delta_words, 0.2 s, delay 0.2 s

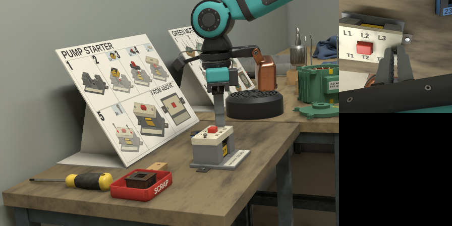R 91 252 1072, 0 100 0, 7 0 100, 8. Camera 1090, -2 21 98, 100 9 0

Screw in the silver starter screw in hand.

R near 1 ccw 35 open 15
